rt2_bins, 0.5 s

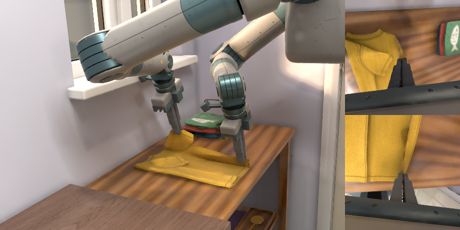R 291 -60 818, 0 -34 -94, 0 -94 34, 3. L 519 -66 881, 0 -35 -94, 0 -94 35, 2. Base. Camera -99 1024 1285, 48 -83 -27, -87 -49 -5

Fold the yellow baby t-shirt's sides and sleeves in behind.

0 128 138 127 99 128 126 255 128 160 121 98 128 128 254 128 128 128
